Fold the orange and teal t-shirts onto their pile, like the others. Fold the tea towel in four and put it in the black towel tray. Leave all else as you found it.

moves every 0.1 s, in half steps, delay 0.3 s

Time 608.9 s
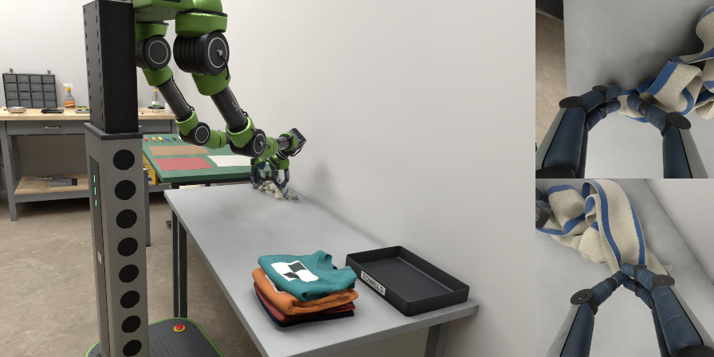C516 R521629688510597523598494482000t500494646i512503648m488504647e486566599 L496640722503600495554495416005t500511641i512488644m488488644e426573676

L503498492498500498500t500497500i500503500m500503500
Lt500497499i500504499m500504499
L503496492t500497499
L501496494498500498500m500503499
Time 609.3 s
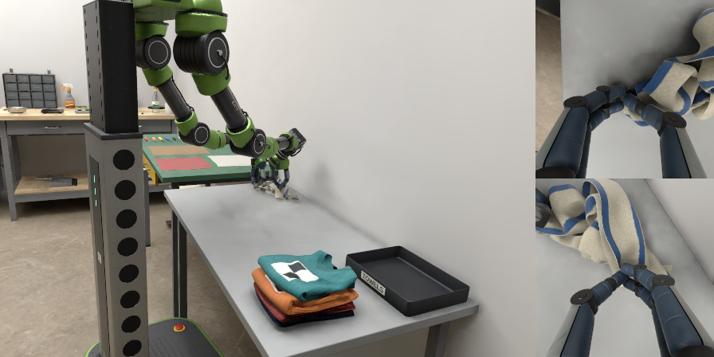C516 R521629688510597523598494482000t500494646i512503648m488504647e486566599 L497640721503600494556493417000t500506641i512493643m488493644e426573676

Li500503499
Lt500497499m500503499
hold
hold
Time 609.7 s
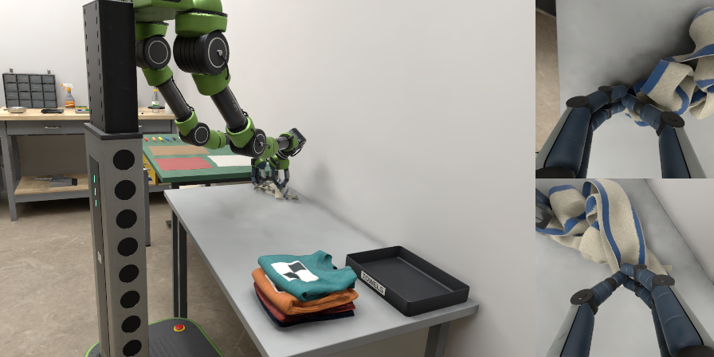C516 R521629688510597523598494482000t500494646i512503648m488504647e486566599 L497640720504600494555492417000t500505641i512494643m488495643e426573676

hold
Lt500497499i500504499
hold
Lm500503499
hold
Lt500496499m500504499
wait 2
Li500504499m500504499
Lt500495498i500505499
L498490500m500505498
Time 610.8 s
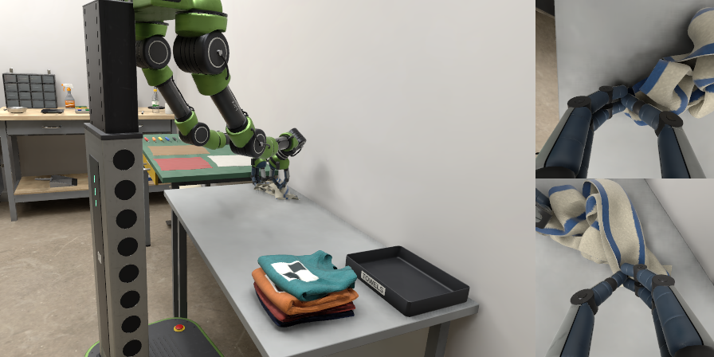C516 R521629688510597523598494482000t500494646i512503648m488504647e486566599 L497640720505600493555491417000t500504642i512495644m488496644e426573676

L496482502
L497476504i500505498
L497472504t500495498m500505498
L497472504
L497472504
L496478502i500505498m500505498
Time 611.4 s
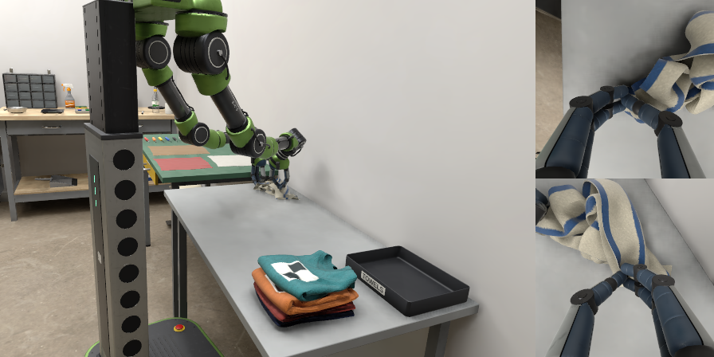C516 R521629688510597523598494482000t500494646i512503648m488504647e486566599 L497638721505600493555491417000t500504642i512496644m488496644e426573676

Lt500502503i500501502m500500502
L498494500
Lt500504502i500498501m500498501
Lt500496498i500504498m500504498
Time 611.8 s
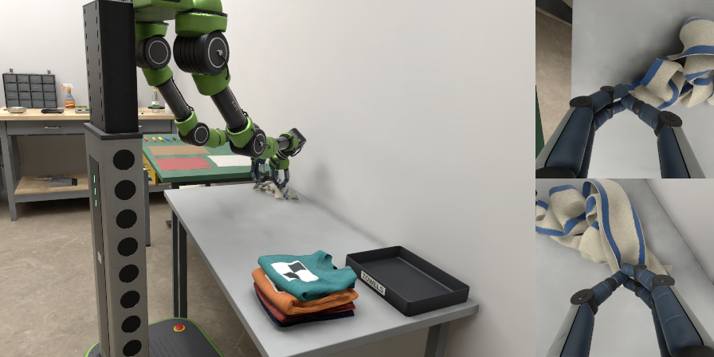C516 R521629688510597523598494482000t500494646i512503648m488504647e486566599 L496634722505600493555491417000t500504642i512496645m488496645e426573676

Lt500497499i500503499m500503499
Lt500492497i500506498m500506498
Lt500496499i500503499m500503499
Lt500499500i500501500m500501500
L500498496502506502500t500502500i500499500m500499500
L498496496504512502500t500506500i500494500m500494500
L498496496506518503500t500509501i500491500m500491500
L498496496508522503500t500503501i500496500m500496500
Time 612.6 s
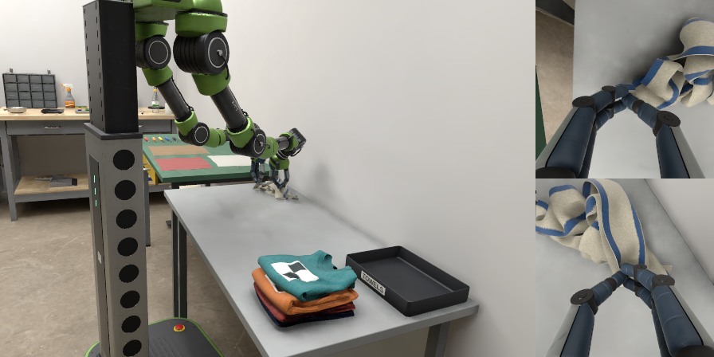C516 R521629688510597523598494482000t500494646i512503648m488504647e486566599 L496634722505600493555491417000t500505645i512496646m488496646e426573676

L498496496508522503500t500509501i500491501m500491501
L497498494508522503500t500509500i500490500m500490500
L497498492506520503500m500491500
L497500492506520503500t500501500i500498500m500498500
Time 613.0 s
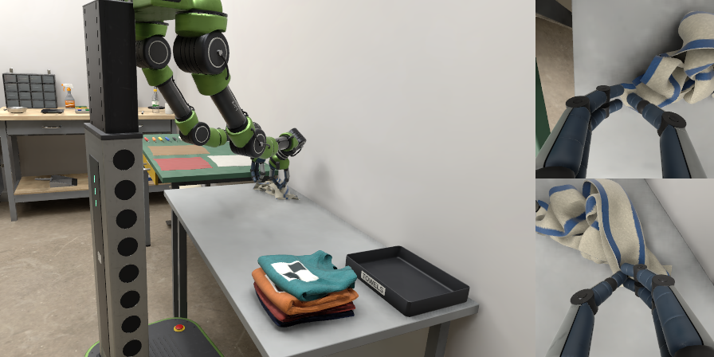C516 R521629688510597523598494482000t500494646i512503648m488504647e486566599 L496634722503600495549494413005t500512645i512490646m488490646e427573677

L497500492504518503500t500507500i500493500m500493500
L497500492504516502500t500510500i500490500m500490500
L497500492504514502500
L497500492502514502500i500494500
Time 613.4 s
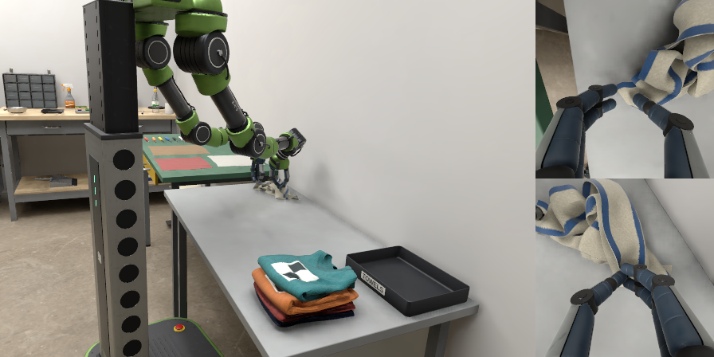C516 R521629688510597523598494482000t500494646i512503648m488504647e486566599 L496634721501600499539498408022t500520645i512481646m488481646e428572676

L497500492502512502500t500502500
L497500494502512500500
L497500494502510500500
hold
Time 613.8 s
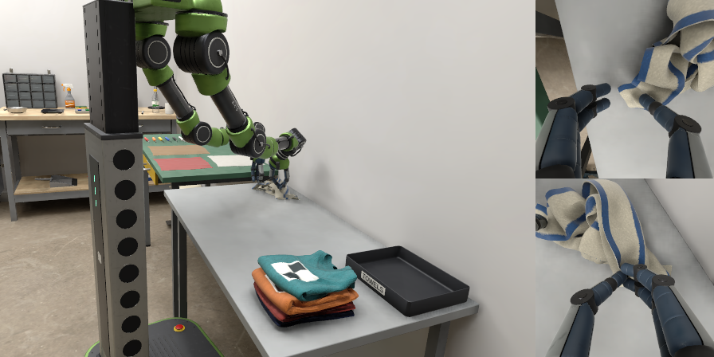C516 R521629688510597523598494482000t500494646i512503648m488504647e486566599 L495634721500600501531501405040t500529645i512472647m488472646e428572676

hold
hold
hold
L497508494498500500500t500501500m500499500
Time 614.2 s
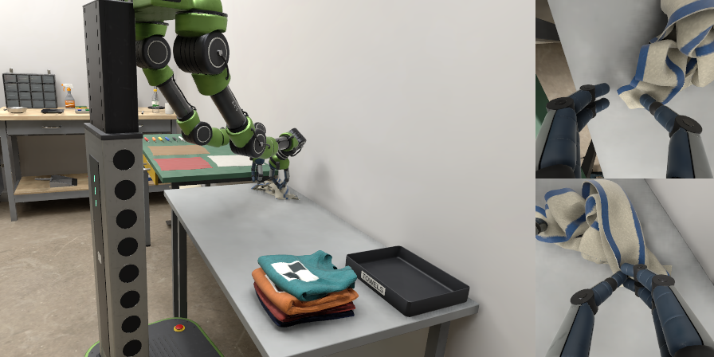C516 R521629688510597523598494482000t500494646i512503648m488504647e486566599 L495635720500600502526502403041t500530645i512471647m488471646e429572675

L495516491
L495524489496500498500
L495524489
L495520493
L497514494500500500500
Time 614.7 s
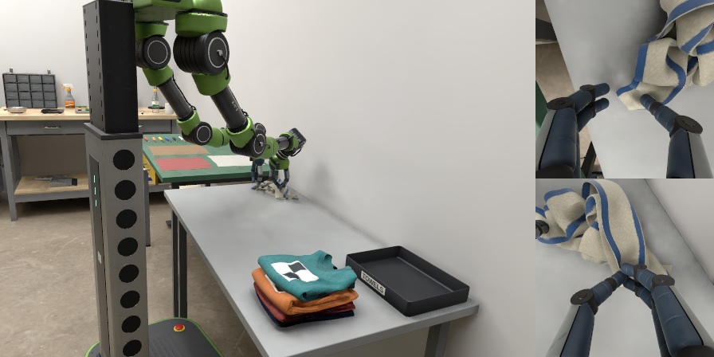C516 R521629688510597523598494482000t500494646i512503648m488504647e486566599 L495636720500600501525501403042t500530645i512471647m488471646e429572675

L498510496
L500508496
hold
hold
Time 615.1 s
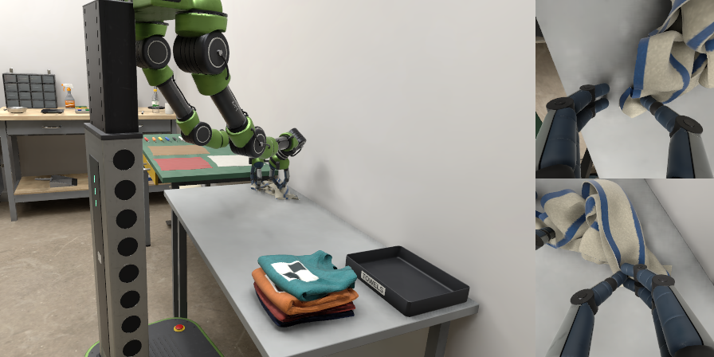C516 R521629688510597523598494482000t500494646i512503648m488504647e486566599 L494639719500600500525500403043t500530645i512471647m488471646e428572675

hold
L498504496504492502500
L495502493506484501500t500497500i500503500m500502500
L495500491508478503500t500498500m500503500
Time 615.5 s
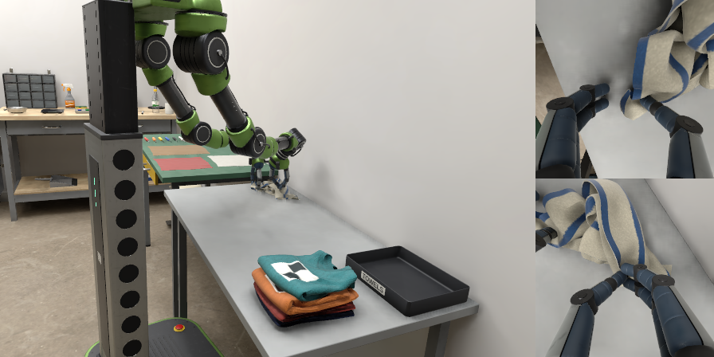C516 R521629687510597523598494482000t500494646i512503648m488504647e486565599 L494640719500600499525499403042t500530645i512471647m488471646e429572675

L495500489510474503500i500502500m500502500
L497500488511474505500t500494499i500505499m500505499
L496500486509474505500t500496501i500505500m500504500
L496502486506474503500m500504500
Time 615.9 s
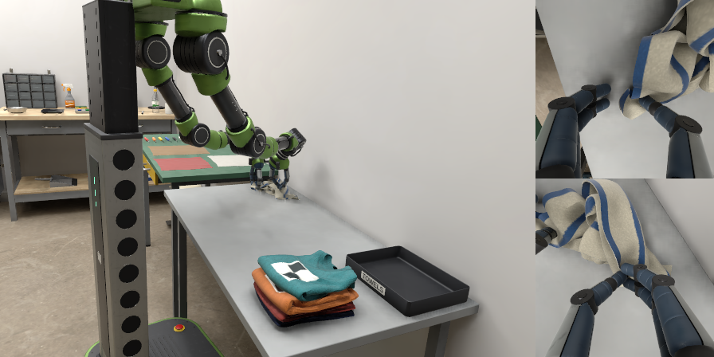C516 R521629687510597523598494482000t500494646i512503648m488504647e486565599 L494639718500600502532502405038t500528645i512473647m488472646e427574674

L497502488504472502500t500498501i500504501m500504501
L497502488502472500500t500496500i500504500m500504500
L499502488502474500500i500505500m500504500
L501502490t500497501m500505500
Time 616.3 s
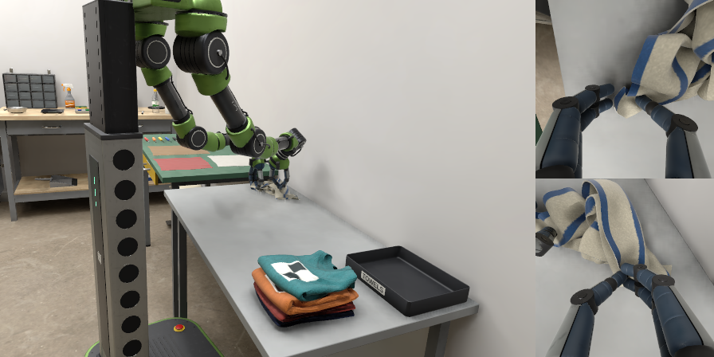C516 R521629687510597523598494482000t500494646i512503648m488504647e486565599 L494639717497600505543506410030t500523645i512478646m488476646e425576670

L501502490t500498499i500503499m500503499
L501502492t500493498i500507498m500506498
L503502492500498502500t500489496i500510497m500509497
L503500492
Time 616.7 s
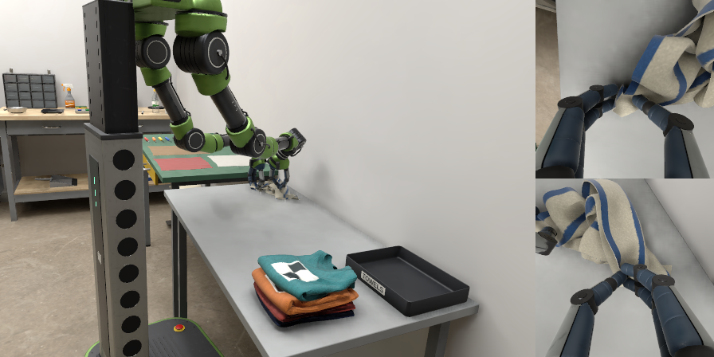C516 R521629687510597523598494482000t500494646i512503648m488504647e486565599 L493639715497600506555507417019t500518645i512483647m488482646e422578668

L503496492t500493498i500506498m500506499
L503496492t500496499i500505499m500505499
L503496492
Lt500497499i500504499m500503499
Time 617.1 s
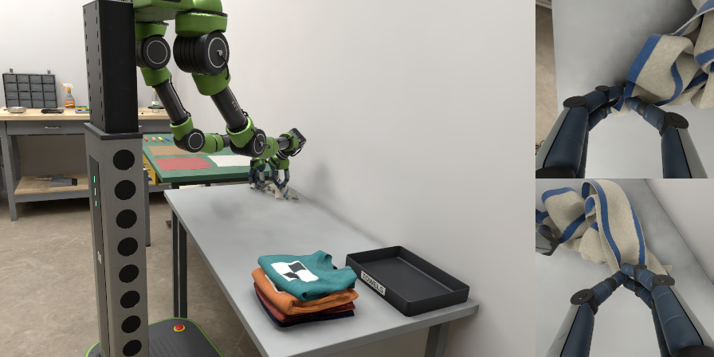C516 R521629688510597523598494482000t500494646i512503648m488504647e486565599 L494640714496600506556507418001t500508641i512491644m488490644e422578667

Li500504499m500503500
hold
Lt500497500i500504499
Lt500496499m500503499
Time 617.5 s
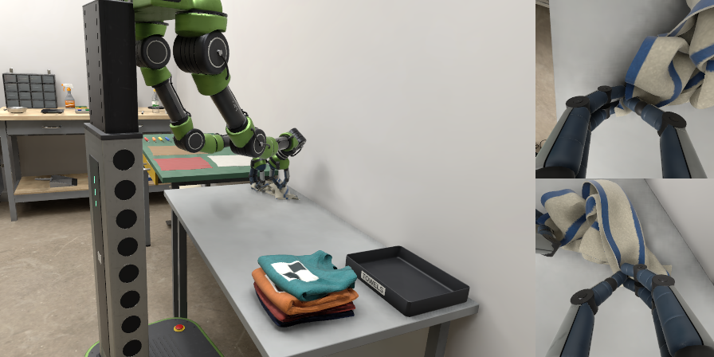C516 R521629688510597523598494482000t500494646i512503648m488504647e486566599 L494640714496600506556507418000t500506641i512494644m488493643e423578667

Li500505499
Lt500495499m500504499
hold
Li500506498
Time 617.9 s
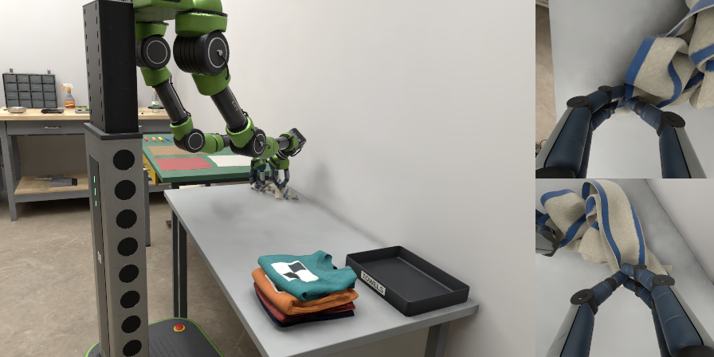C516 R521629688510597523598494482000t500494646i512503648m488504647e486565599 L494640714496600506556507418000t500506642i512494644m488494644e423578667

Lt500494497i500507497m500505498
hold
hold
Lt500494498
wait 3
R499492488497500490500 L496482497499500494500i500508497m500506498
R498488480494498481500 L493464495497500490500
R495482472491498473500 L489450495496500486500
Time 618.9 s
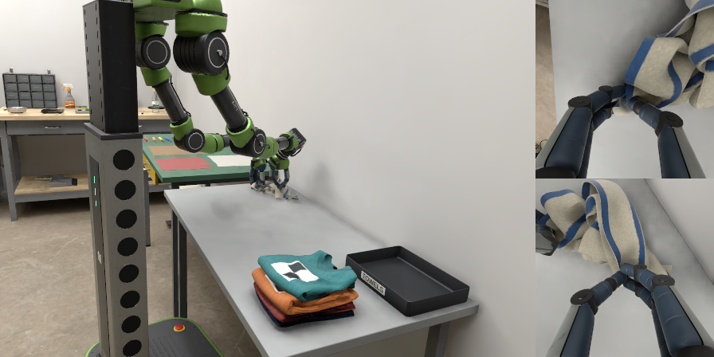C516 R521629688510597523598494482000t500494646i512503648m488504647e486565599 L494640714496600506556507418000t500505642i512494645m488494645e423578667

R496480466490498471500 L487444493496502484500t500493497
R500476452495496474500 L486444488500502484500
R507474437499494478500 L488444481504502483500
R511474422504492481500 L489444475508500485500
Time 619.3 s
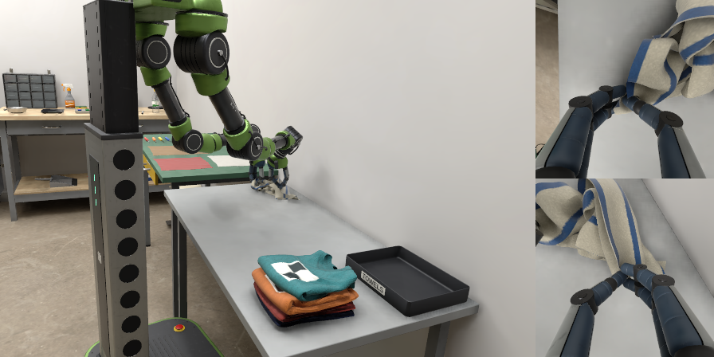C516 R521628685519596520597485483000t500494646i512503648m488503647e484568597 L494635713501600504557503418000t500505643i512494646m488494645e421579666

R514472418506492481500 L489444473510500485500
R514470416506492483500 L488444469510500485500
R513472420506494483500 L489448471510500485500
R509478441 L491460479
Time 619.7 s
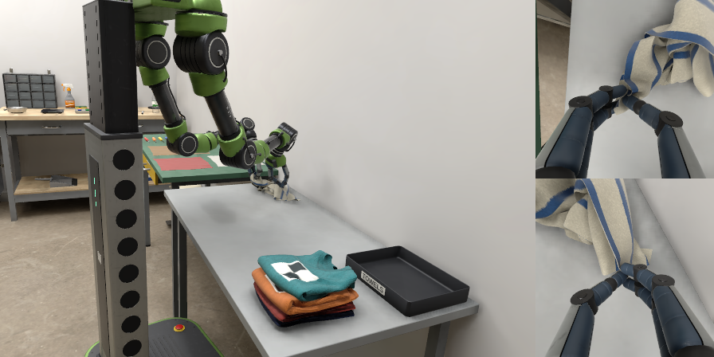C516 R522624676529593520595473486000t500494646i512503648m488503647e479574590 L492626711509599506556500417000t500505643i512494646m488494645e416582663

R504488465
L497490494502500498500
hold
hold
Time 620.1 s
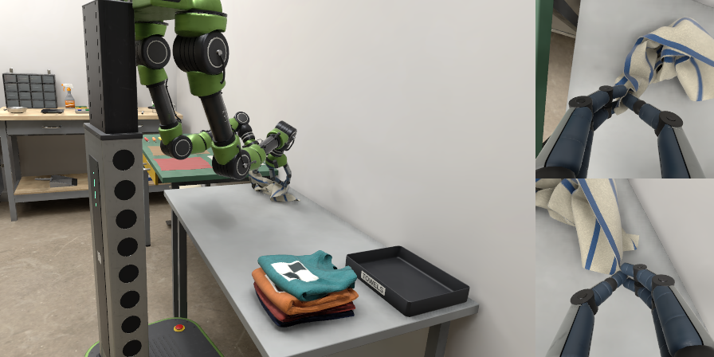C516 R524620665536590524593466488000t500494646i512503648m488503647e474580579 L491619707517598511556500417000t500505643i512494646m488494645e411584657

hold
hold
hold
hold
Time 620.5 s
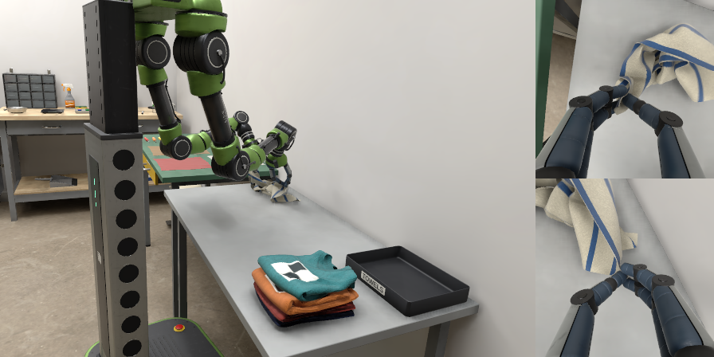C516 R525620664536590524593465489000t500494646i512503648m488503647e474581578 L491618707517598512556500417000t500505643i512494645m488494645e410584657

hold
R500498498
R500494498 L500494498
R500482496e502484500 L500482498e502484502
R500468498e502468500 L500468498e502468502
R498452498e502452500 L500450498e502452502
R498438498e502444502 L500438498e502444502
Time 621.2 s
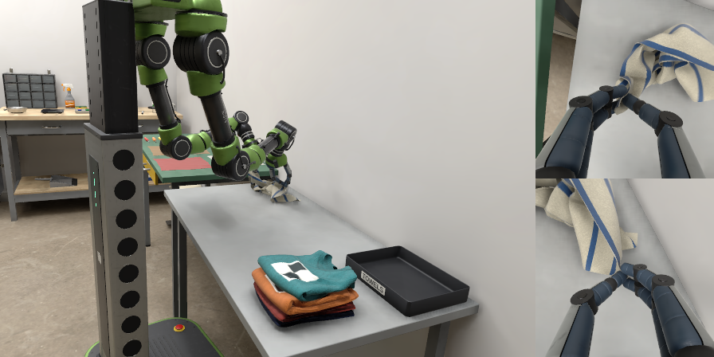C516 R524619664536590524593465489000t500494646i512503648m488503647e474581578 L491618707517598512556500417000t500505643i512495645m488494645e410584657

R498430498e502440502 L498430498e504440503
R500432498e502440502 L498432498e502440504
R500436498e502440502 L498436498e502440502
R500440498e502440502 L500440498e502440502
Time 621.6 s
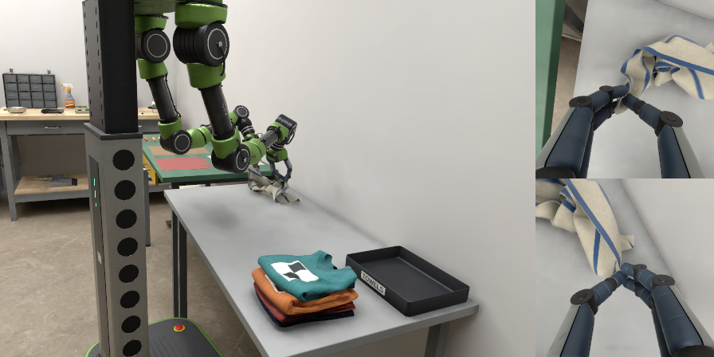C516 R524612664536590524593465489000t500494646i512503648m488503647e474575578 L491611707517598512556500417000t500505643i512495645m488494645e411579657

R500438498e502440500 L500440498e502440502
R500438498e502440500 L500438498e502440502
R498440498e502440500 L500440496e502440502
R498440496e500440500 L498440496e502440502
